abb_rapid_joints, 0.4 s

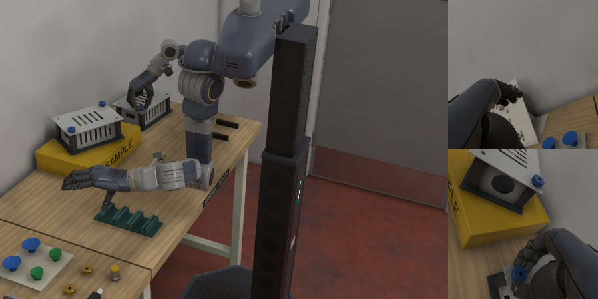R joints 58 39 -76 100 48 -71 -12, 484 -151 958, -1 0 -100, 77 64 -1, 16, tips 14 31 124, 24 62 125, 6 63 125, -9 40 59, -21 40 54. L joints 73 4 25 116 72 -87 -59, 262 518 1077, 61 21 -77, -72 -26 -64, 96, tips 15 12 123, 21 -106 124, 4 -106 125, -13 -107 122, -28 -104 102. Torso joints 680. Base. Camera -512 1531 2009, 31 -79 -54, -92 -39 4
T_ROB_R: MoveAbsJ [57.9,39.3,-76.0,100.2,47.9,-70.9,-12.3], vmax, fine, tool0;
T_ROB_R: g_MoveTo 16.4;
T_ROB_R: Set_thumb [14.5,31.3,123.8];
T_ROB_R: Set_index [24.2,62.5,125.3];
T_ROB_R: Set_middle [5.9,62.8,124.6];
T_ROB_R: Set_ring [-9.3,40.0,59.4];
T_ROB_R: Set_little [-21.0,39.7,53.7];
T_ROB_L: MoveAbsJ [73.2,3.8,25.1,115.5,71.8,-87.4,-59.4], vmax, fine, tool0;
T_ROB_L: g_MoveTo 96.0;
T_ROB_L: Set_thumb [15.0,12.0,123.1];
T_ROB_L: Set_index [21.1,-105.6,124.2];
T_ROB_L: Set_middle [4.0,-106.2,125.3];
T_ROB_L: Set_ring [-12.6,-106.9,121.5];
T_ROB_L: Set_little [-28.1,-104.4,102.2];
Set_torso [680.3];
Set_base [0.0,0.0,0.0];

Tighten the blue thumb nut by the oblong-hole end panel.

T_ROB_R: MoveAbsJ [44.4,28.3,-73.2,106.7,2.1,-87.3,44.9], vmax, fine, tool0;
T_ROB_R: g_MoveTo 1.7;
T_ROB_R: Set_thumb [17.6,41.2,120.8];
T_ROB_R: Set_index [22.2,56.5,123.3];
T_ROB_R: Set_middle [5.9,57.8,122.6];
T_ROB_R: Set_ring [-10.3,41.0,57.4];
T_ROB_R: Set_little [-21.3,41.1,51.5];
T_ROB_L: MoveAbsJ [73.2,3.7,25.1,115.5,71.8,-87.3,-59.4], vmax, fine, tool0;
Set_base [-0.1,0.0,0.0];
